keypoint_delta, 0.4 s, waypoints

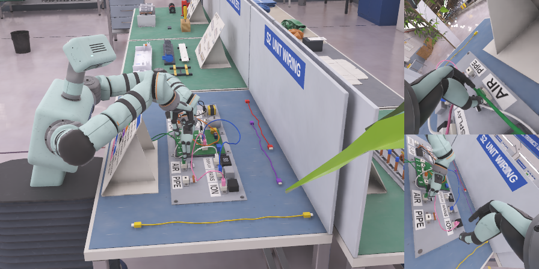R -67 606 1354, 4 100 2, 76 -4 65, 19, tips 13 17 105, 13 61 105, 5 36 62. L -78 809 1575, -7 100 0, -9 0 100, 14, tips 13 -21 104, 13 -58 105, 6 -36 59. Base. Camera 1660, -1 42 91, 100 2 0

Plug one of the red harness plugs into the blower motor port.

R499500500504500502498500497t500500500i500500500m500500499 L507413533512503489519497476t500504500i499495500m500500503 B500500500
